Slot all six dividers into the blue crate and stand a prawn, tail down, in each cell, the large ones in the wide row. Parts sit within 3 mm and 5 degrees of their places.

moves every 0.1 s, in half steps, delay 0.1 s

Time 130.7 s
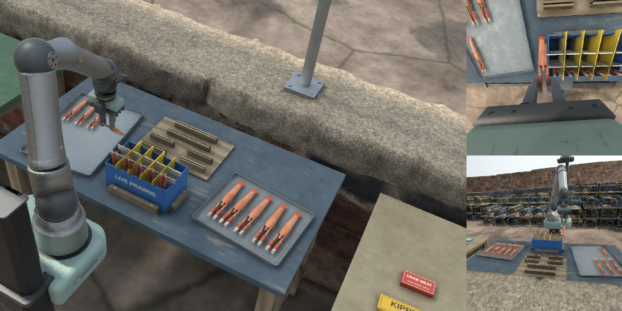C542 R425790594498600502592503460025e400681522

R588456463468504513500
R588458463468502513500
R590462462468502513500
R591466463469502512500
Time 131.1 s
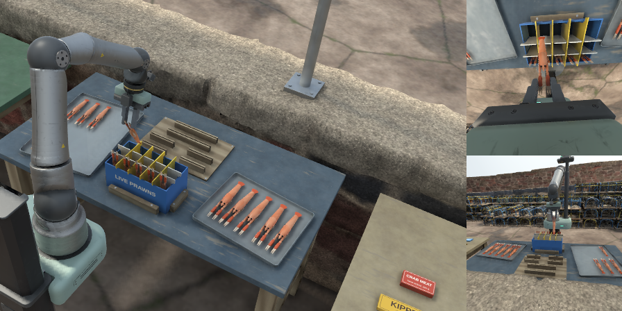C542 R444779586488597478591502458025e406685531

R593470461469502512500e539540566
R593478462469502512500
R590496464470502510500
R581512467475502509500
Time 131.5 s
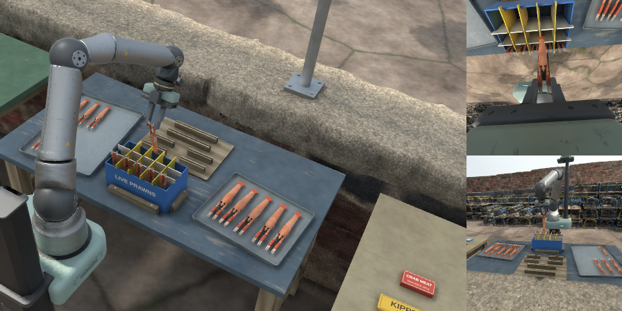C542 R465773578478587456590501456025e415693545

R553526479483502506500
R525530491
R507522496
R501514499500500500500
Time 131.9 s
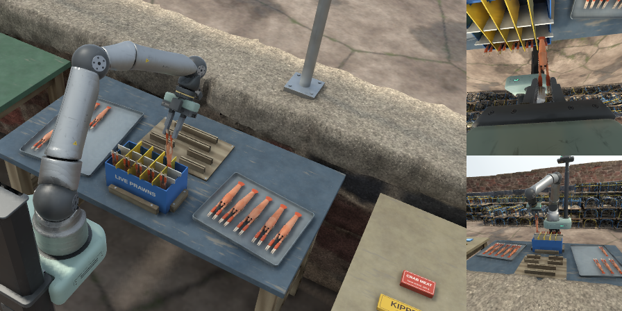C542 R477777573473580446589499455025e424701554

hold
hold
hold
hold
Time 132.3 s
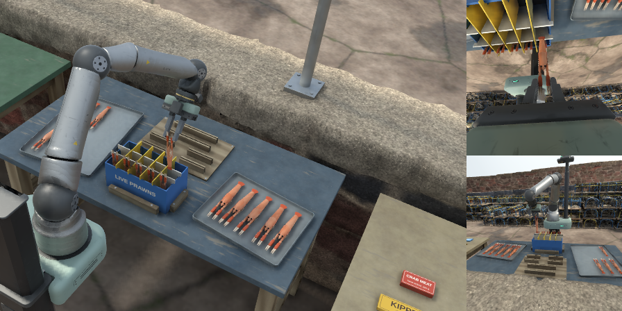C542 R478779572473580446589500455025e425702554

hold
R501522499
R503548500
R503570503496500501500
R501584504494498503500e509546539
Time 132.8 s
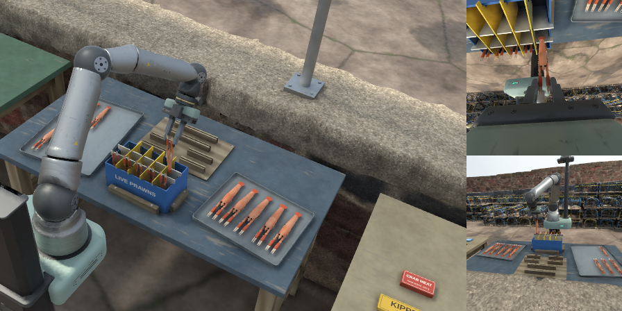C542 R478784572473580446589500455025e425704556

R501592504e509548539
R501592501e512544534
R500584500
R500572500
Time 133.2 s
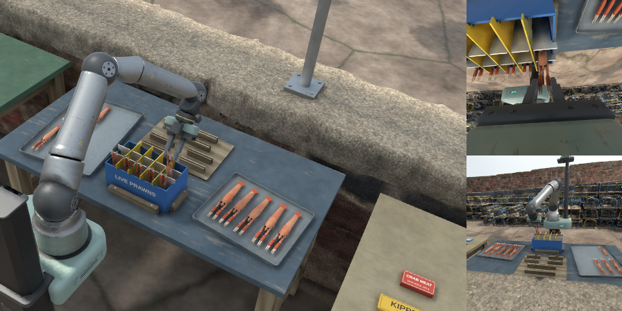C542 R478804573472578443590500456025e428714564

R501550501
R501530501
R499516501
R500508500
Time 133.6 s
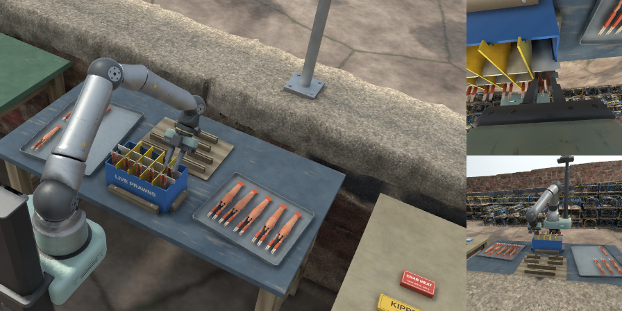C542 R478816573472578444590500456025e430720567

R500502500
hold
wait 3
R500502500500500500511
hold
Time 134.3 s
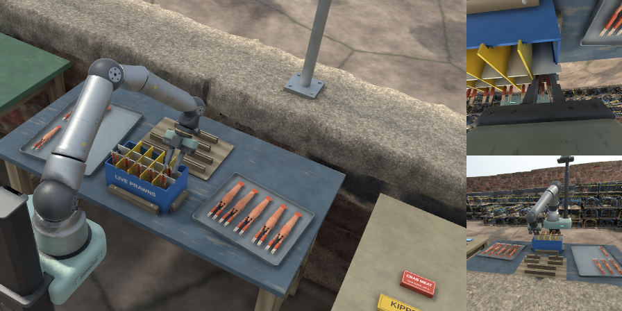C542 R478817573472578444590500456025e430720568

hold
hold
hold
hold
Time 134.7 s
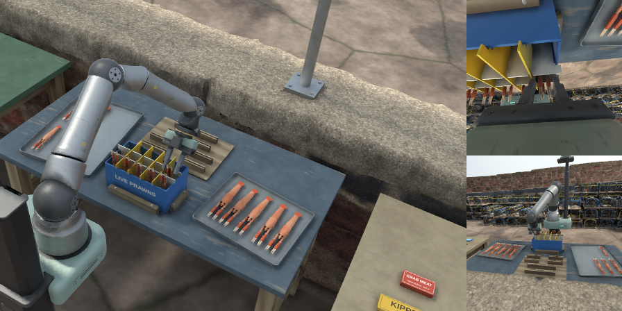C542 R478817573472578444590500456036e430720568

hold
hold
hold
hold
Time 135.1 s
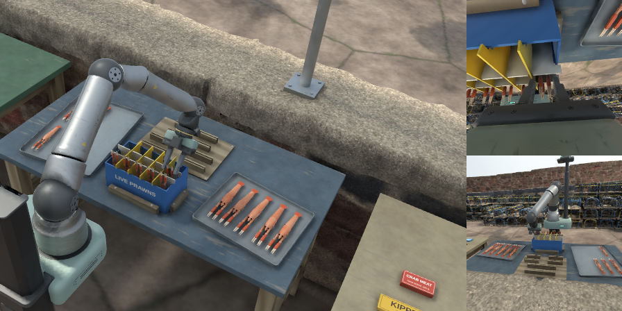C542 R478817573472578444590500456036e430720568

hold
R504476507
R507452515
R502436521501500499500
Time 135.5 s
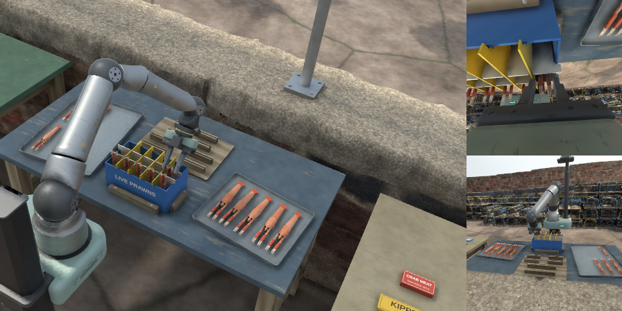C542 R479815574472578443590500456036e430720567

R492434528506500497500e481472485
R470444546515500493500e463462481
R446462565524498490500
R432482573529496487500
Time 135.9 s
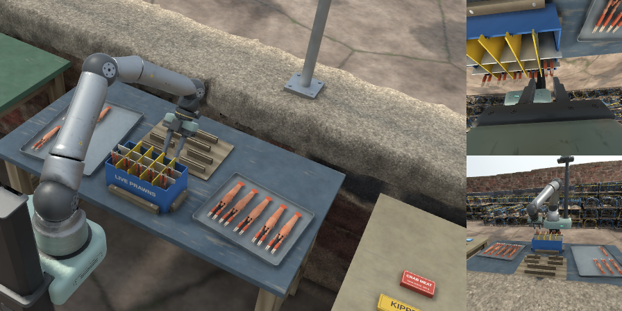C542 R476801581475582448590500456036e426713564

R426498576532496484500
R426506576532496484500
R426512576532496484500e440474478
R426520574534496482500e439480480
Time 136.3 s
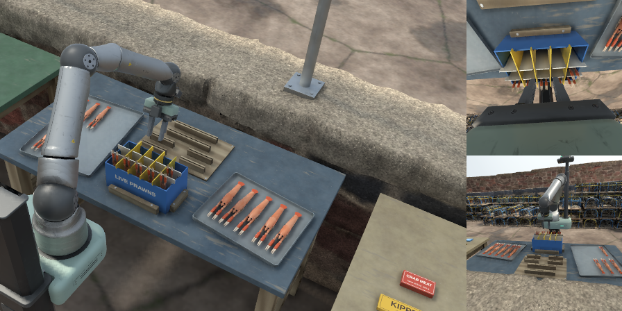C542 R461800597486594468591499458036e413704557

R425522572532496481500e443484481
R428524572531498482500e446490484
R428526572532498484500e445496488
R426528571534498482500
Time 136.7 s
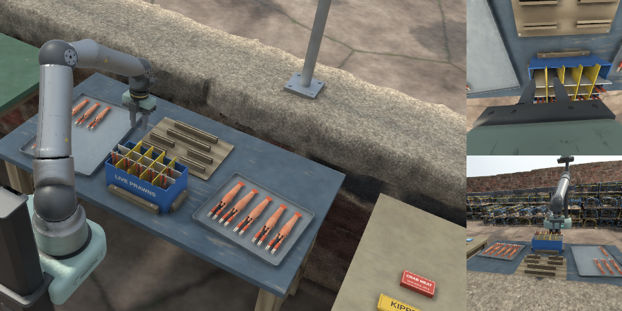C542 R444804614500600492592497460036e401700554

R426530571534498482500
R429532571532498484500
R429534571532498484500
R426534568534498482500
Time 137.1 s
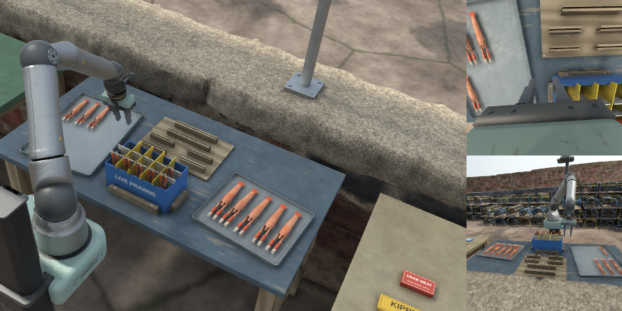C542 R428811629513598516592495460036e388702553

R428536566534498482500
R429538568532498484500
R431542566534496485500
R430544564535494487500
